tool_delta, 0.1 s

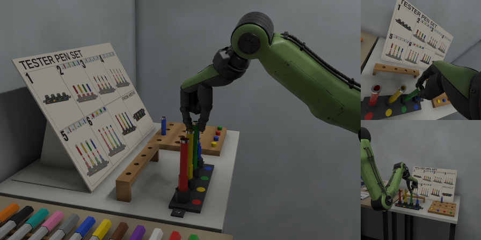R 39 225 655, -2 100 2, -71 -3 70, 0, tips 8 37 125, 23 56 126, 7 44 75, -10 41 66. Camera 1208, 1 31 95, 100 -3 0

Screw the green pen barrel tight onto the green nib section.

R500500500500500500501t509506498i497493497m500500500r500500500
